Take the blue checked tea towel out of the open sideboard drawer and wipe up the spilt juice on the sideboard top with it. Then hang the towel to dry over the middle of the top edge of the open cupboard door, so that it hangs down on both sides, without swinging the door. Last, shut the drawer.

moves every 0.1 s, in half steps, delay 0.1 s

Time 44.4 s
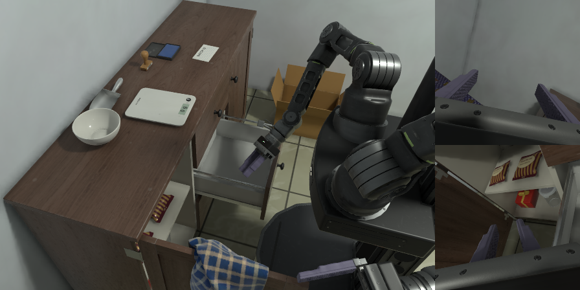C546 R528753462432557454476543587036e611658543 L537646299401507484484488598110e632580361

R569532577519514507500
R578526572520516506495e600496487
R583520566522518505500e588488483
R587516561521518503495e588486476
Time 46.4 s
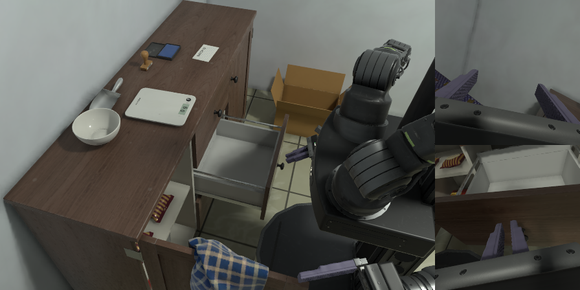C546 R578779502419558507509500600011e662666527 L537646299401507484484488598110e632580361

hold
R497500499
hold
hold
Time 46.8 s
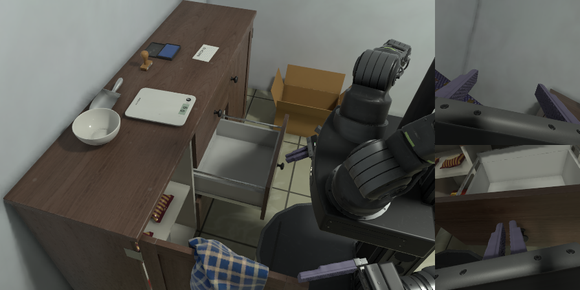C546 R578779502419558507509500600011e662666527 L537646299401507484484488598110e632580361

hold
R491500501499506498500e510508489
R484500501501512497500e516514483
R482500502501514497500e516514483
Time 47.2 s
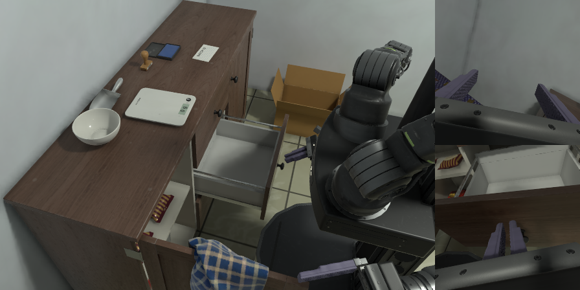C546 R576779502420559511513500599011e664667525 L537646299401507484484488598110e632580361

R482498504501514497500
R480498503499514498500
R480500503499514498500e490518499
R482500504501514497500e483516506
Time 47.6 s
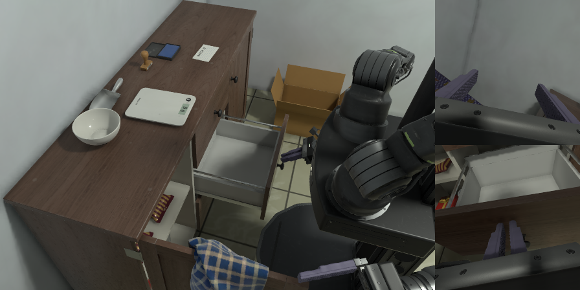C546 R572779503423560519524500597011e664671523 L537646299401507484484488598110e632580361

R479500504501514497500e483518503
R469500507500512500500e482522502
R446500515501508502500e474528504
R420500524501506502500
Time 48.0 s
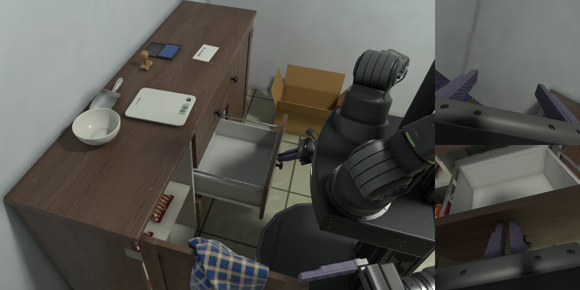C546 R568779503425561526532500595011e662674524 L538646299401507484484488598110e632580361

R405500529502506503500
R400498532501504506500
R401498531501504506500
R401496531501504506500
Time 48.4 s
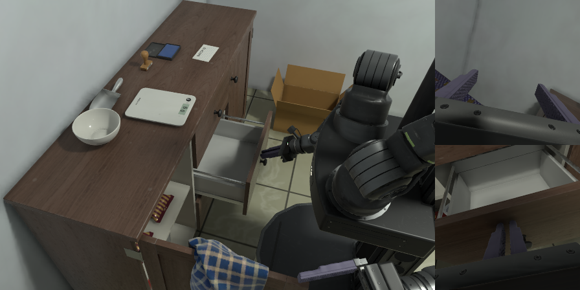C546 R550779509426560529536499593011e652681526 L537646299401507484484488598110e632580361

R401496531501504506500
R400496532503504505500
R400496532503506505500
R401496531501506506500
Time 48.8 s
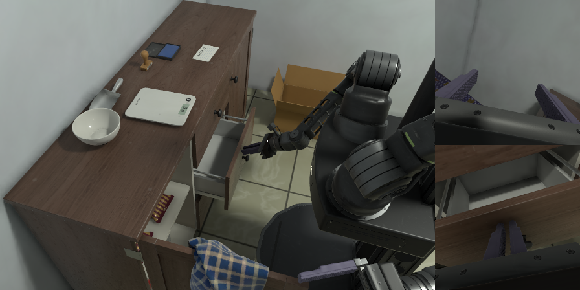C546 R529779516426558533539499592010e639687528 L537646299401507484484488598110e632580361

R403496530
R409496528500504504500
R420496526501504506500
R439496519
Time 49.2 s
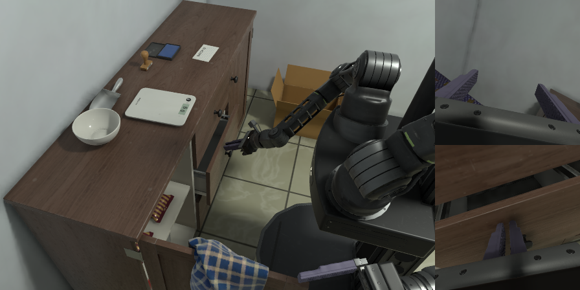C546 R509779522426556536543499590010e621692527 L537646299401507484484488598110e631580361

R455496514
R464496511
R467494511
R467494511
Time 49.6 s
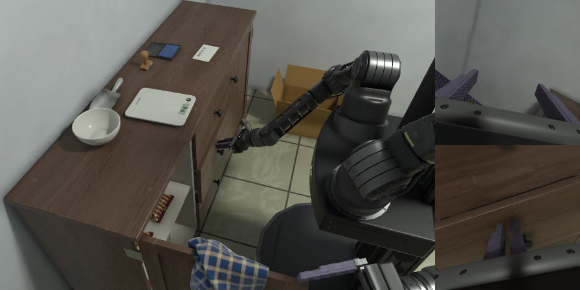C546 R503779524425556536543500590010e617693527 L537646299401507484484488598110e631580361

R469494510
R478494507
hold
hold
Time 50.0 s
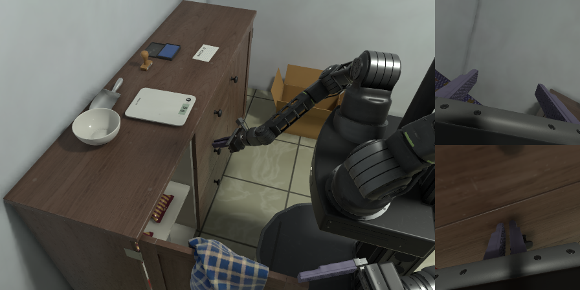C546 R500779525425556536543500590010e614693527 L537646299401507484484488598110e632580361

R504488500502502503515
R524478492502502503540
R553474483
R570470480498500501540
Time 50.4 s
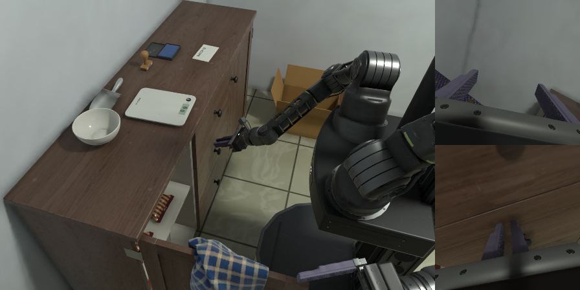C546 R505775523425555537544499590023e620691528 L537646299401507484483488598110e631580361

R576466479498500501540
R577466476500500500540
R573468478501500502540
R567472479501500502540
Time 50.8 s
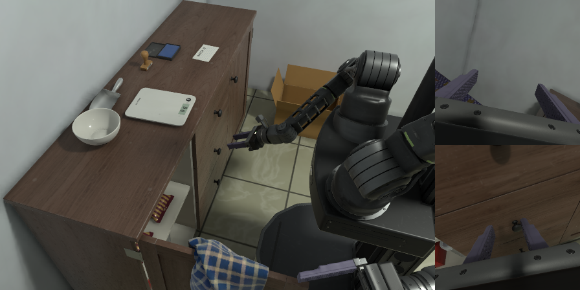C546 R522768518425555536544500590059e635686530 L537646299401507484484488598110e632580361

R553478483500500500540
R536484489500500500540
R517492494500500500533
hold
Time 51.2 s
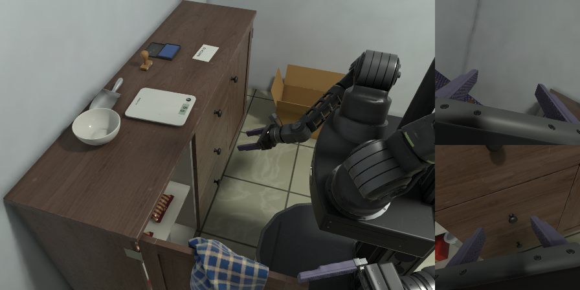C546 R531764515425555536544500590095e642682530 L537646299401507484484488598110e632580361

hold
hold
hold
hold
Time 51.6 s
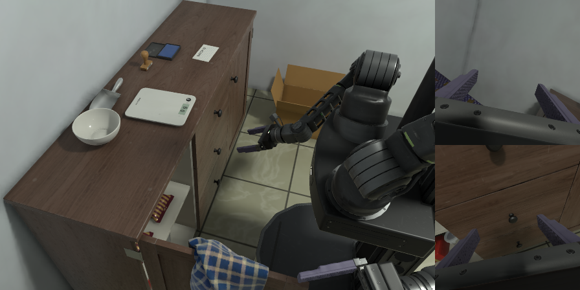C546 R531764515425555536544500590110e642682530 L537646299401507484484488598110e632580361

hold
hold
hold
hold
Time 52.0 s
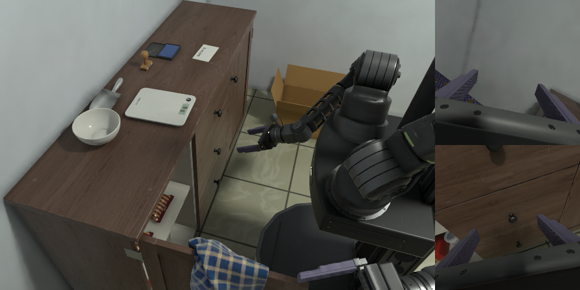C546 R531764515425555536544500590110e642682530 L537646299401507484484488598110e632580361

hold
hold
hold
hold
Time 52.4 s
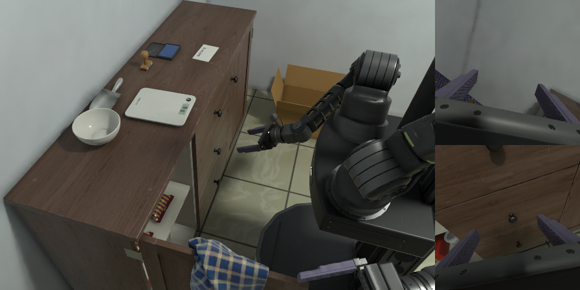C546 R531764515425555536544500590110e642682530 L537646299401507484484488598110e632580361

hold
hold
hold
hold
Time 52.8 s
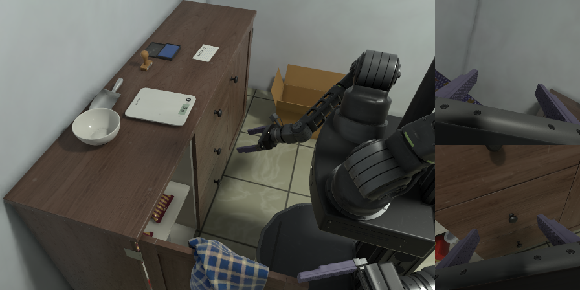C546 R531764515425555536544500590110e642682530 L537646299401507484484488598110e632580361

done
